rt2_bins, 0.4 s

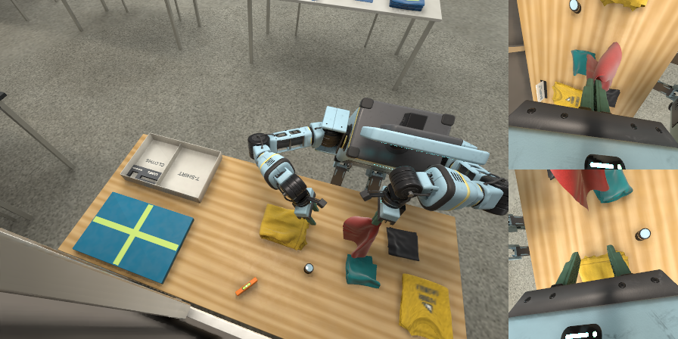R 471 -234 187, 0 51 -86, 100 0 0, 50. L 478 -41 308, 17 0 -99, -99 1 -17, 2. Base. Camera 908 -321 1136, -51 -19 -84, -32 95 -2

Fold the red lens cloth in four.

0 127 128 125 123 128 128 135 120 121 119 128 133 128 255 128 128 128
